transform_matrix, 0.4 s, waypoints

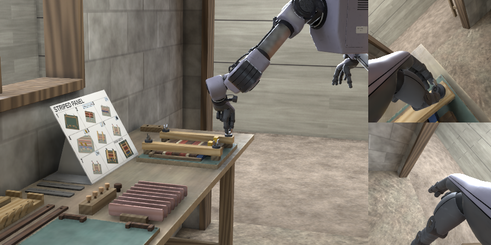R 480 -339 237, 0 0 -100, 100 0 0, 96, tips 15 -12 123, 26 105 124, 5 106 125, -16 106 122, -40 102 103. L 330 355 95, 0 0 -100, -67 74 0, 17, tips 19 -30 124, 22 -63 126, 5 -61 124, -12 -41 59, -27 -38 54. Base. Camera -1737 1396 597, 91 -37 -20, -38 -93 1
right matrix: 0.000 1.000 0.000 0.480 1.000 0.000 0.000 -0.339 0.000 0.000 -1.000 0.237; gripper: 0.096; thumb: 0.015 -0.012 0.123; index: 0.026 0.105 0.124; middle: 0.005 0.106 0.125; ring: -0.016 0.106 0.122; little: -0.040 0.102 0.103
left matrix: -0.743 -0.669 -0.003 0.330 -0.669 0.743 0.002 0.355 0.000 0.004 -1.000 0.095; gripper: 0.017; thumb: 0.019 -0.030 0.124; index: 0.022 -0.063 0.126; middle: 0.005 -0.061 0.124; ring: -0.012 -0.041 0.059; little: -0.027 -0.038 0.054
base: 0.000 0.000 0.000

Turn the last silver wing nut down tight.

left matrix: -0.874 -0.486 -0.002 0.330 -0.486 0.874 -0.003 0.353 0.004 -0.001 -1.000 0.096; thumb: 0.016 -0.031 0.124; middle: 0.005 -0.062 0.125; ring: -0.012 -0.041 0.063; little: -0.027 -0.038 0.056
